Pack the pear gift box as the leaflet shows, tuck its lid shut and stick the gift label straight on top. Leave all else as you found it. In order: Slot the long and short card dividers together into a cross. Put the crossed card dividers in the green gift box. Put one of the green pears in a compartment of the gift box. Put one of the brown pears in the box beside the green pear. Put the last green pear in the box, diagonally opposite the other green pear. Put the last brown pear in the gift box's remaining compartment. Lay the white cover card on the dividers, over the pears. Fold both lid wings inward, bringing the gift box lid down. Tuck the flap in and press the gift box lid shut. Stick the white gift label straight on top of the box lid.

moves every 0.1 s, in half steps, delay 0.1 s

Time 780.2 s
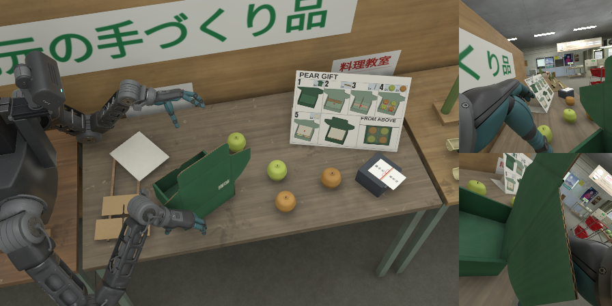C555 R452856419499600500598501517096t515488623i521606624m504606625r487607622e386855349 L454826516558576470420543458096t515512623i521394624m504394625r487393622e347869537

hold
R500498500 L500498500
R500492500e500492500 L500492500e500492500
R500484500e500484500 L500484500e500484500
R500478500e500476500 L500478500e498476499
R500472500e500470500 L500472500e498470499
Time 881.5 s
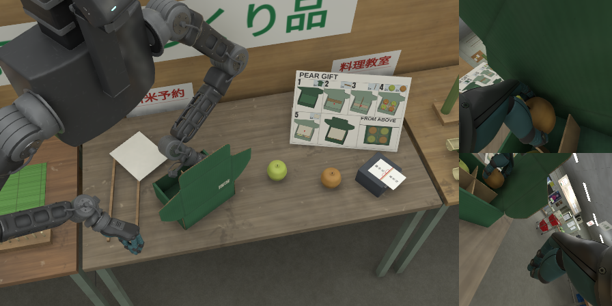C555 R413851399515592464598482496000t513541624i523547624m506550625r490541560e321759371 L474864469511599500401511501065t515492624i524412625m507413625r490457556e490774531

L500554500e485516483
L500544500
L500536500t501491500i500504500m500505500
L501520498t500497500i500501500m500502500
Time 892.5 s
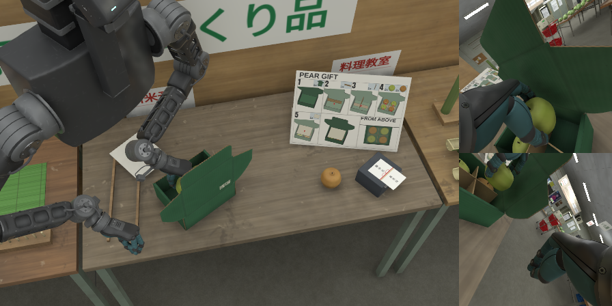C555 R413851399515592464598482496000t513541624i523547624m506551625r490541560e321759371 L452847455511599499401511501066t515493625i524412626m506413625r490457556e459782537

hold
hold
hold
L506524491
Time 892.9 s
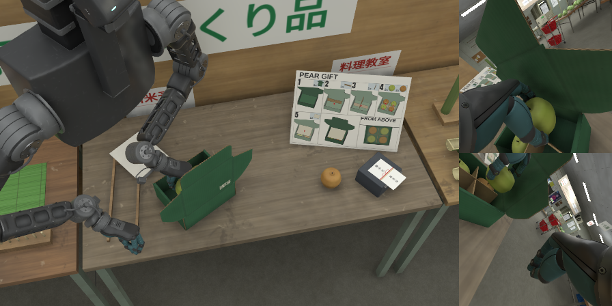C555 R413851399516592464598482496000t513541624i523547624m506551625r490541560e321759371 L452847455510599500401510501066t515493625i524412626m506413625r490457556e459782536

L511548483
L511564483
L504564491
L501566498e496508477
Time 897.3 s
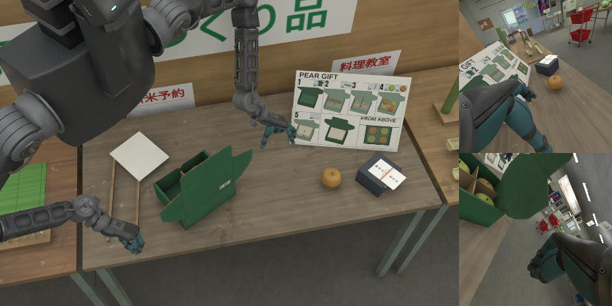C555 R413851399516592464598482496000t513541624i523547624m506551625r490541560e321759371 L539849499504597477403498476096t515510624i524397625m506397625r490460566e502734562

L613512452517502496500e512558459
L612512450519504495500
L614514446522504494500
L609516448522504494500
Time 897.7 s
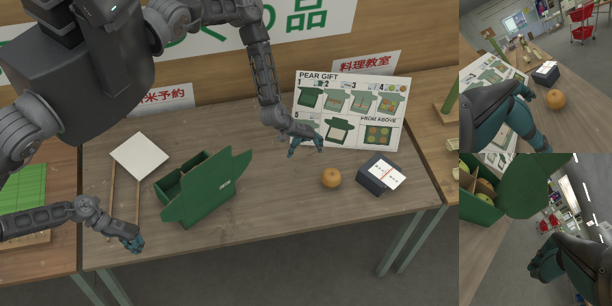C555 R414851399516592464598482496000t513541624i523547624m506551625r490541560e321759371 L563852490507599489402504478096t515510624i524397625m506397625r490460566e505747552

L603514451519504495500
L592512459517504494500
L563508471512504496500
L534504484
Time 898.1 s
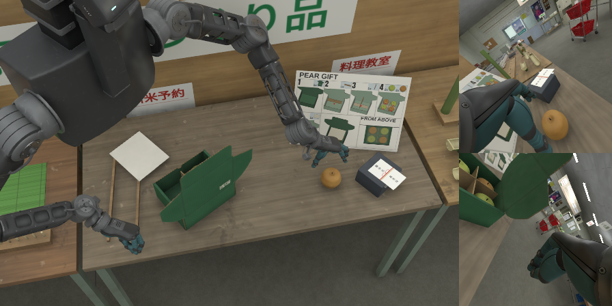C555 R414851399516592464598482496000t513541624i523547624m506551625r490541560e321759371 L580854482509600500402509481096t515510624i524397625m506397625r490460566e507756540

L512502496503502499500
L503500499501500498500
hold
L500500500
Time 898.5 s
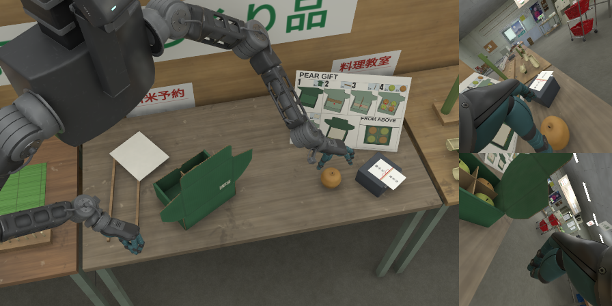C555 R413851399516592464598482496000t513541624i523547624m506551625r490541560e321759371 L583855481510599502402510482096t515510624i524397625m506397625r490460566e508758536

L501506503t501499500i500501500m500501500
L504536506e499514480
L505568509t500498501i500501500m499500500e495530459
L502580505t500493502i500502501m500503501r500499499e488540450
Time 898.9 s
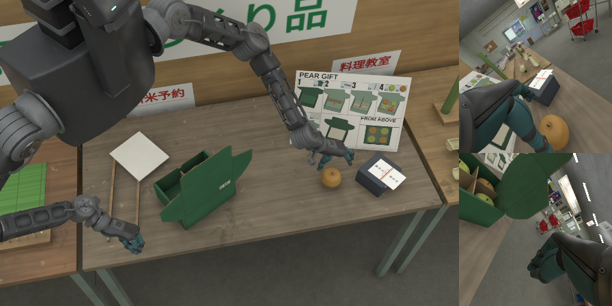C555 R413851399516592464598482496000t513541624i523547624m506551625r490541560e321759371 L584862482510599502402510482096t515509624i524398625m506398625r490460566e508761532

L501574503t500498500i500501500m500502500r500499500e486538447
L499570502i500501500
L500562500t500502499r500500501
L498538499
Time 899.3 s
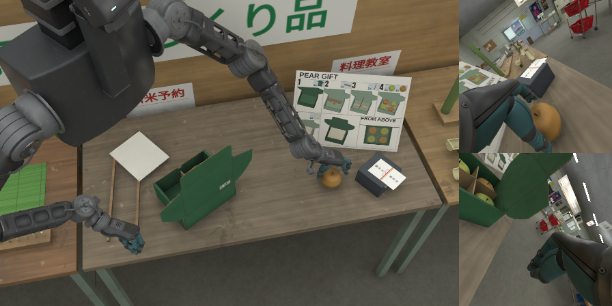C555 R413851399516592464598482496000t513541624i523547624m506551625r490541560e321759371 L584876482510599501402510482090t515506624i524403627m506400625r490459566e505768520

Li500498499
hold
L500500500t500493500i500497498m500506500
Lt500487500i500503498m500512500
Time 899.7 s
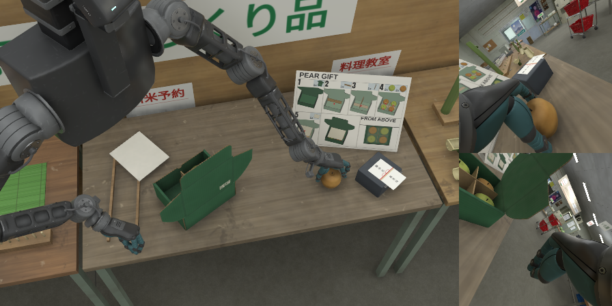C555 R413851399516592464598482496000t513541624i523547624m506551625r490541560e321759371 L584878482510599502402511482087t515505624i523405627m506401625r490459566e504769519

Lt500487500m500512500
Lt500496500m500512500
Lt500504500i501507499m500505500
Lt500497500i500499500m500500499
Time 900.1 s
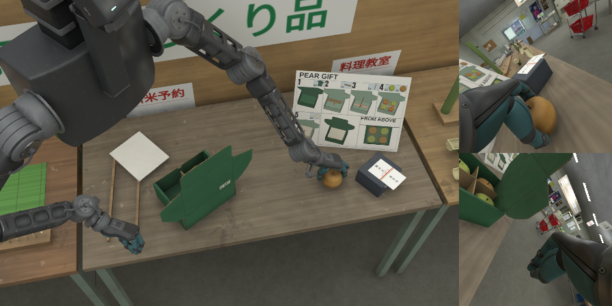C555 R413851399516592464598482496000t513541624i523547624m506551625r490541560e321759371 L584878482510599502402511482071t515497624i523409626m506413626r490459566e504769519

Lt500489500i500499500m500500499r500500499
Lt500482500i500501501m500503500r500500497
Lt500486500i500505501m500508500
Lt500489500i500506500m500510499r500500497
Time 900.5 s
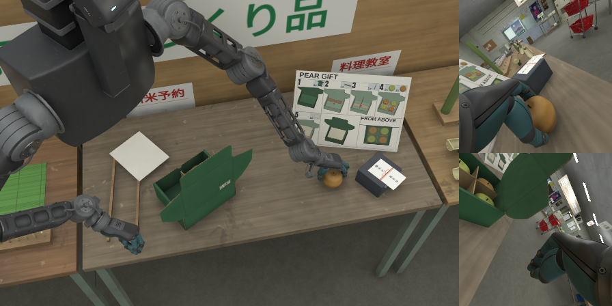C555 R413851399516592464598482496000t513541624i523547624m506551625r490541560e321759371 L584878482510599501402511482067t515492624i524409626m506411625r490459564e504769519

Lt501489500i499507500m500511499r500500497
hold
Li500505500m500508499r500500497
L502494501
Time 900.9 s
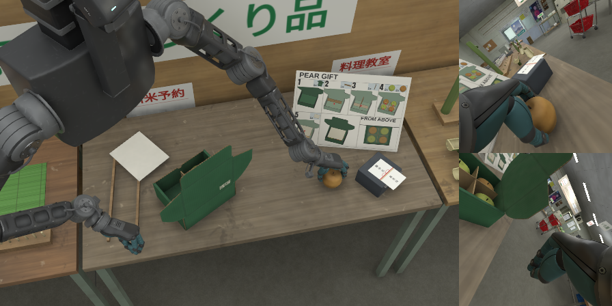C555 R413851399516592464598482496000t513541624i523547624m506551625r490541560e321759371 L584878482510599502402511482066t516493625i523411626m506414625r490459561e504769519

L502470501t500487499i500504500r500499497
L502440501
L500422504502502501500
L493420508504506501500r500499498
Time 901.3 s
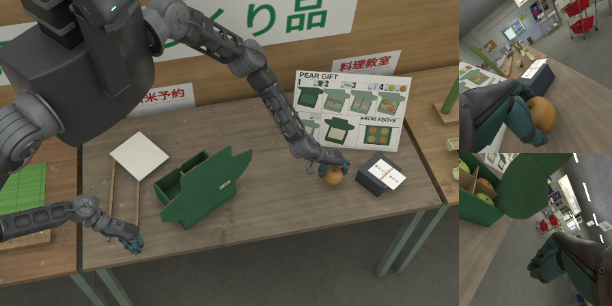C555 R413851399516592464598482496000t513541624i523547624m506551625r490541560e321759371 L584868482510599502402511483065t516492624i524411626m506414625r490458558e506764528

L471426523510518502500e517440578
L450432540517530505500
L430440558525542508500
L417444564528550507500
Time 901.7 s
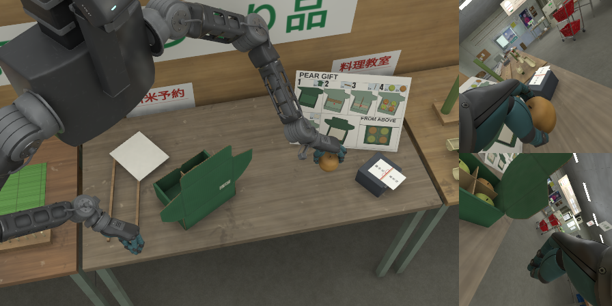C555 R413851399516592464598482496000t513541624i523547624m506551625r490541560e321759371 L574854490509599511400509503065t516492624i524411626m506414625r490458556e508750545

L405450561525552508500
L400454551521550506500
L395460538517546507500
L388468529512542507500
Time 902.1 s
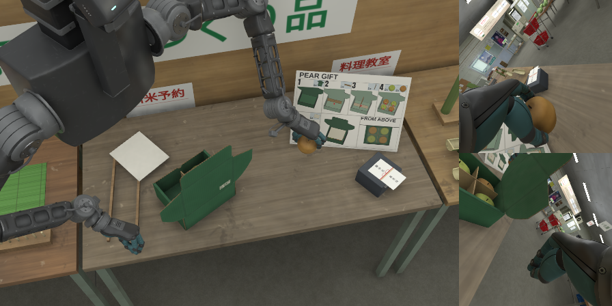C555 R413851399516592464598482496000t513541624i523547624m506551625r490541560e321759371 L554844501511597523407502538065t516492624i524411626m506414625r490458556e507731559

L382474520506540507500
L381476513502538507500
L379478508499536508500
L378482503499536508500
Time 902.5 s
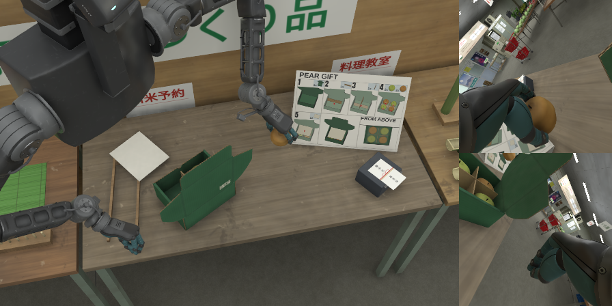C555 R413851399516592464598482496000t513541624i523547624m506551625r490541560e321759371 L530839504513596523421497562065t516492624i524411626m506414625r490458556e507719563

L375484500497534507500
L375486496494532509500
L374486493493532508500
L374490491491532507500
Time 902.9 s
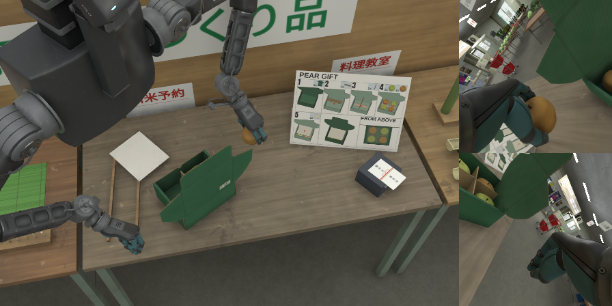C555 R413851399516592464598482496000t513541624i523547624m506551625r490541560e321759371 L504836503513598516439495579065t516492624i524411626m506414625r490458556e506715565

L376492487491534507500
L379494484493534508500
L383494481493536508500
L386498478492536510500
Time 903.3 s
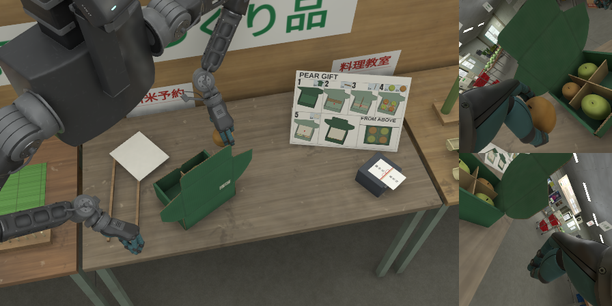C555 R413851399515592464598482496000t513541624i523547624m506551625r490541560e322759371 L479835499511599507460498592065t516492624i524411626m506414625r490458556e503719566

L391502472492540510500
L396506465493542508500
L407512459493544508500
L414518451493548508500e487558489
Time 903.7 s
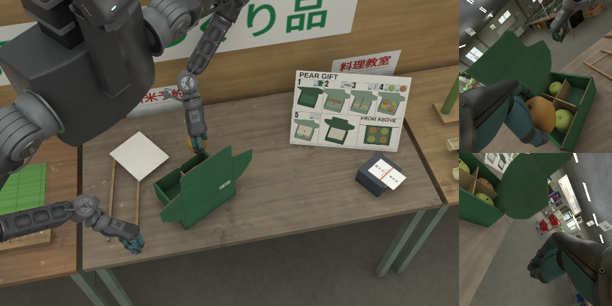C555 R413851399515592464598482496000t513541624i523547624m506551625r490541560e322759371 L457836492507600499488501599065t516492624i524411626m506414625r490458556e499729566

L428528437493554508500
L441536425493556508500
L450538424493556508500
L459534430493550508500
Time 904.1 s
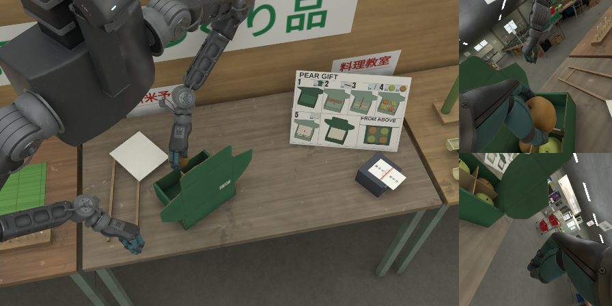C555 R413851399515592464598482496000t513541624i523547624m506551625r490541560e322759371 L443843478500600493527507596065t516492624i524411626m506414625r490458556e498744560

L472524450495536507500
L486512471497520503500
L495504491
hold
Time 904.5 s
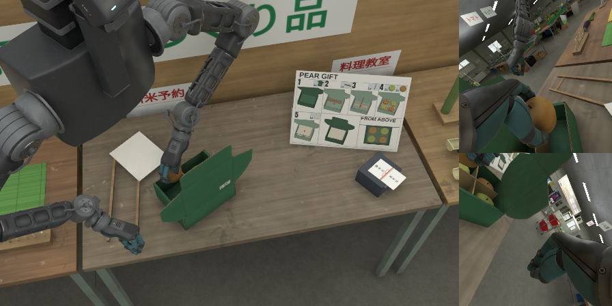C555 R413851399516592464598482496000t513541624i523547624m506551625r490541560e322759371 L439847471496599490543511590065t516492624i524411626m506414625r490458556e501750553

hold
hold
L497526497500492500500
L496552494502484501500
L493566495501486503500
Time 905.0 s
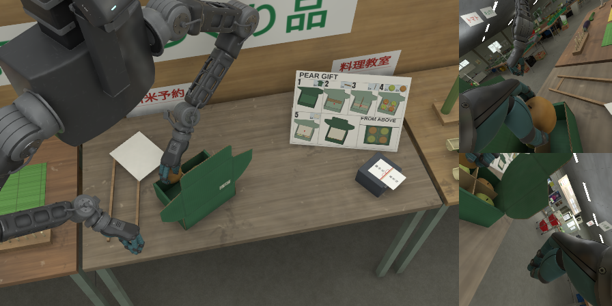C555 R414851399516592464598482496000t513541624i523547624m506551625r490541560e322759371 L439850470496599490540510591065t515492624i524411626m506414625r490458556e497754553

L499566497500492500500e466540493
L500568500e470538490
L500566500e468536489
L500558500e467530491
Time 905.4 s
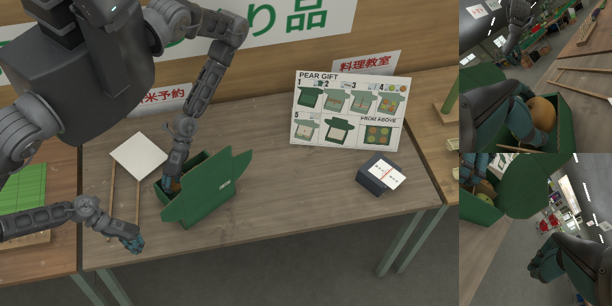C555 R414851399516592464598482496000t513541624i523547624m506551625r490541560e321760371 L438863470496599490535510593065t515492624i524411626m506414625r490458556e492760552

L502552501e467526491
L500544500e470522495
L497536501t500491500i500503500m500506499r500499500e474518496
L498520499t500497500i500501500m500502500r500499500
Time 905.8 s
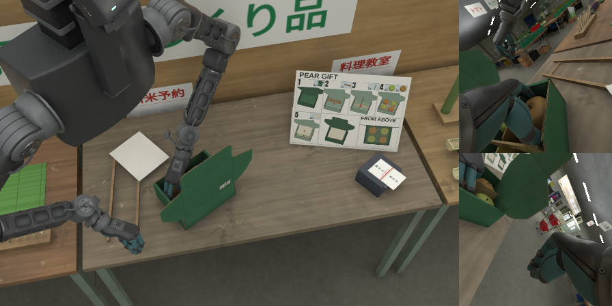C555 R413851399516592464598482496000t513541624i523547624m506551625r490541560e321759371 L439875470496599490535511593065t515492624i524411626m506414625r490458556e484767550

Lt500501500i500499500m500499500r500501500
L501500498t500503500i500496500m500497500r500501500
Lt500503500i500495500m500496500
hold
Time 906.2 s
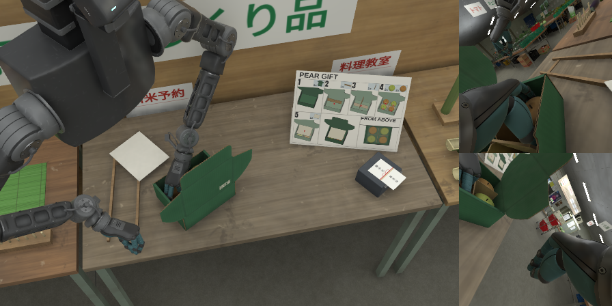C555 R414851399516592464598482496000t513541624i523547624m506551625r490541560e321759371 L438877470496599490535511593070t515495624i523410626m506411625r490458556e483767550

hold
hold
R480492492502498501500t500503499i501504502 Li500497500
R455486484503494499500t500497500i502510503m500504501r500500501
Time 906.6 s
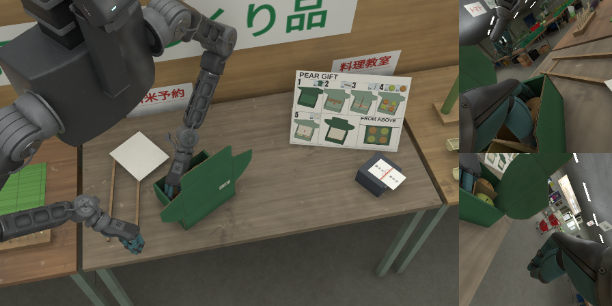C555 R413851399516592464598482496000t513541624i523547625m506551625r490541560e321758370 L439877470496599490535510593073t515497624i523408626m506409625r490458556e483767550

R425478472505490498500t500484501i501518502m501515501r500499504
R406472467507488498500t499476500i500521500m500521501r500499505 Li501497499
R397466461507486498500t500480500i500518499m500519500 L498500499
R394466462507486498500i499511499r500500502
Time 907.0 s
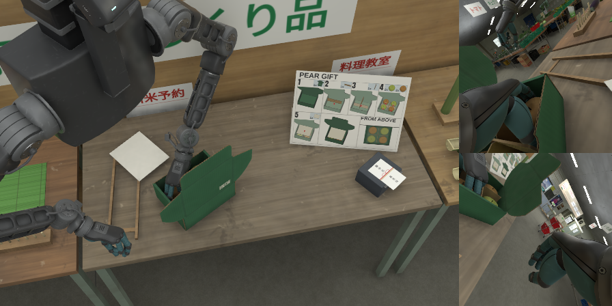C555 R397846394519593469598481503028t513524624i524567626m506568626r490540565e316740359 L439877470496599490535510593074t515497624i523408626m506409625r490458556e483767550

R396468463508488497500t501497500
R396468463508488497500t501500500
R397468461507488498500
R394470462507486498500
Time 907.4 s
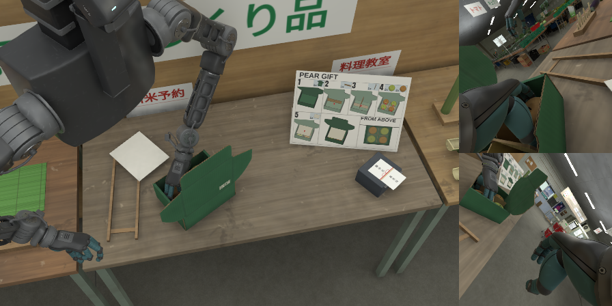C555 R376839386523594476597479511041t514518624i524574626m506575626r490540566e318721349 L439877470496599490535510593074t515497624i523407626m506409625r490458556e483767550

R396468463507486498500
R404470466507488498500t501501501
R438480478 Li501497500
R475494492503498499500
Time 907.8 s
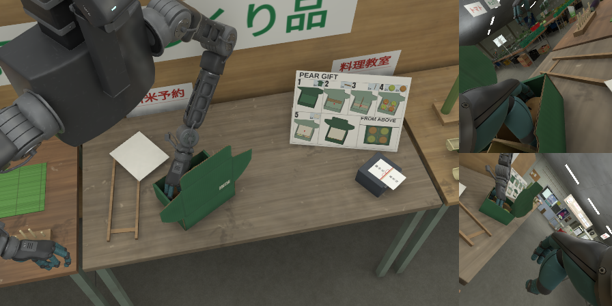C555 R358833380526595482596477518041t514518624i524574626m506575626r490540566e322711344 L439877470496599490535510593074t515497624i524407626m506409625r490458556e483767550

Rt501501500
hold
hold
L500472500
